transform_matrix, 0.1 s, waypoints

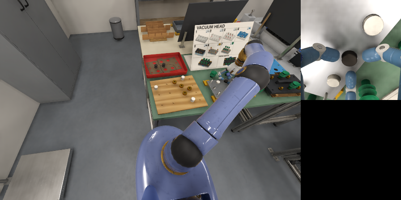R 471 -466 32, 0 -1 -100, 100 0 0, 37, tips 0 -27 132, 23 13 132, -23 13 133. Base. Head -9 57. Camera 9 140 634, 53 -8 -84, -15 -99 0
matrix: 0.004 1.000 0.000 0.471 1.000 -0.004 -0.005 -0.466 -0.005 0.000 -1.000 0.032; gripper: 0.037; thumb: 0.000 -0.027 0.132; index: 0.023 0.013 0.132; middle: -0.023 0.013 0.133
base: 0.000 0.000 0.000
head: -0.150 1.001

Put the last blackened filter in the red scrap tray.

matrix: 0.004 1.000 0.003 0.471 1.000 -0.004 -0.007 -0.466 -0.007 0.003 -1.000 0.023; thumb: 0.000 -0.026 0.132; index: 0.022 0.013 0.132; middle: -0.023 0.013 0.132
head: -0.149 0.999
